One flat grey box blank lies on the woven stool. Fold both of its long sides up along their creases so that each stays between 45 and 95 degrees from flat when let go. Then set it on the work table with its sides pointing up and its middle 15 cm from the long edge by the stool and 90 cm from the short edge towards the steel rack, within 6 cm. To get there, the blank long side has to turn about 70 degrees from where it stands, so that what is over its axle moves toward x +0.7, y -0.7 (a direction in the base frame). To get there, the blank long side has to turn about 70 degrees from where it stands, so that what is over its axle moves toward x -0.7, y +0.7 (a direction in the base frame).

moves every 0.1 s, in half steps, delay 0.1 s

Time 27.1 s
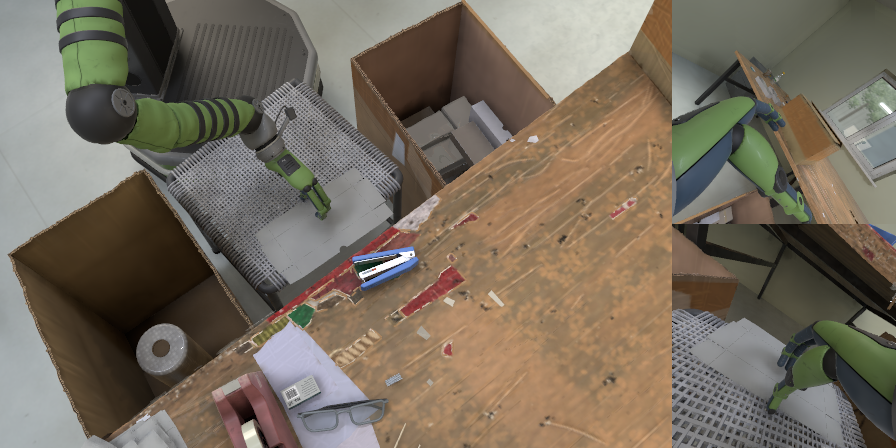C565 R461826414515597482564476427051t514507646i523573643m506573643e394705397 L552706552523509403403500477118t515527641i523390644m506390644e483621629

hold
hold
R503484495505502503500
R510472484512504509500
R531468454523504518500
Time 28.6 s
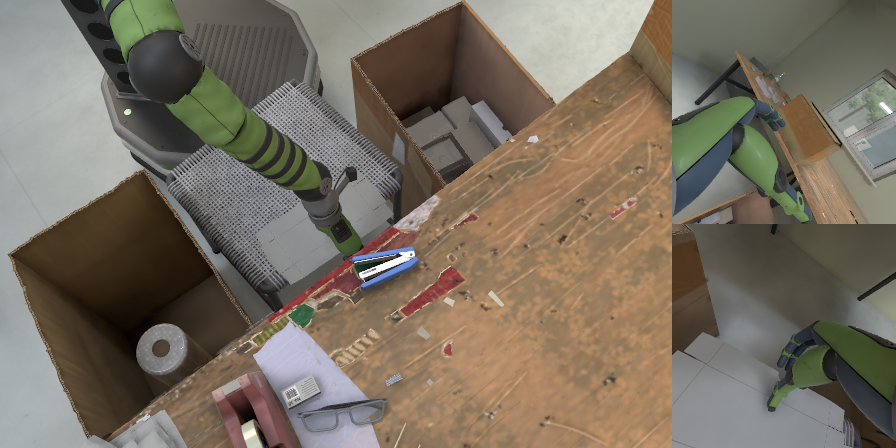C565 R477830390484596522556527422047t515510646i523572643m506572643e425685401 L552706552523509403403500477118t515527641i523390644m506390644e483621629

Ri500499500m500499500
R492498508499500498500t501507501i500497500m500498500
R494496509497500497500t501509501i500496499m500498499
R491496510495500497500t501512501i500493499m500496499
R494496509493500496500t500508501i500496500
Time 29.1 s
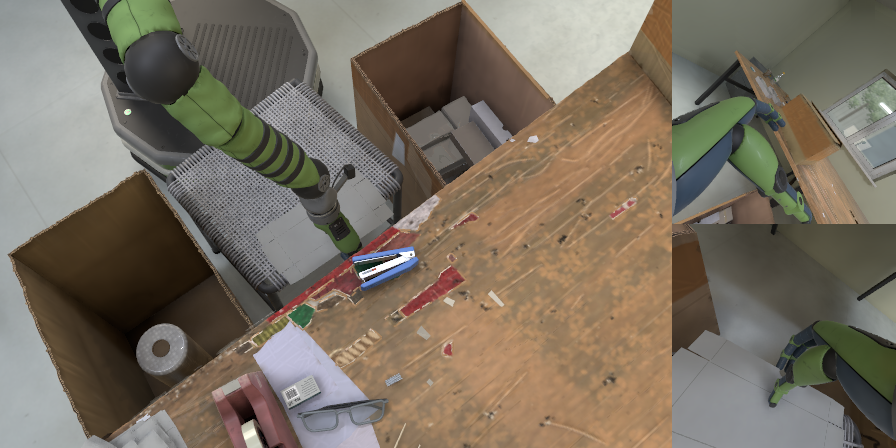C565 R477829391485597521556526422036t515517647i523566643m506568643e424685401 L552706552523509403403500477118t515527641i523390644m506390644e483621629

R492498508493500496500t500510501i499494499m500496500
R492498508495500495500t500511500i499495499m500495500
R492498508495500495500
R492498508493500494500t501510500i500496500m500496500
R492498508t501510500i500495500m500496500
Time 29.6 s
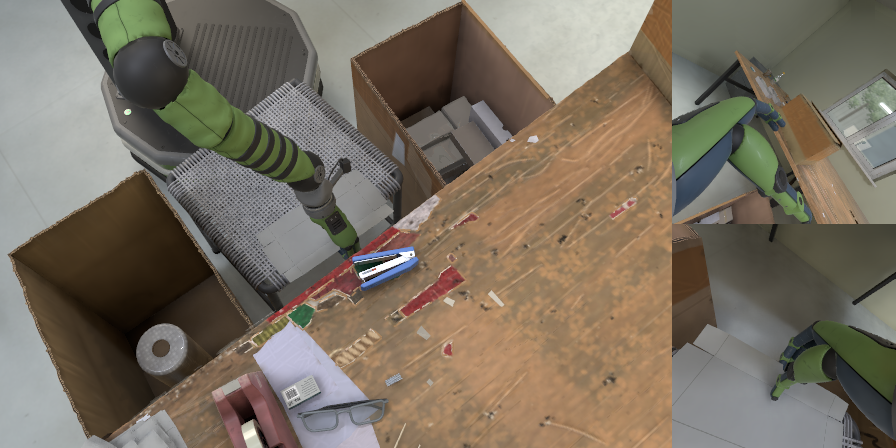C565 R476829393488598518557522421020t515525647i522559642m506561643e420686399 L552706552523509403403500477118t515527641i523390644m506390644e483621629

R492498508493500496500t501510500m500496500
R492498508493500496500t501510500i500495499m500496500
R492498508493500494500t501509500i500495499m500496500
R494496509493500494500t500509500i500495499
R494496509495500495500t500508499i500496499m500497499
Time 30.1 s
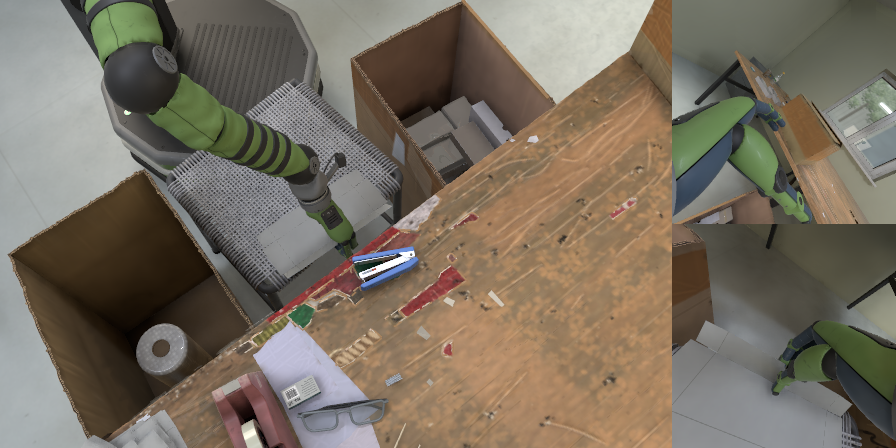C565 R474828394490599513558516420007t515532647i522554642m506555643e416687398 L552706552523509403403500477118t515527641i523390644m506390644e483621629

R494496507t500508499i499496499m500497499
Rt501507499i499496499m500497500
Rt501506499i499494499m500496500
R500498502t501507499
Ri500494498m500496499
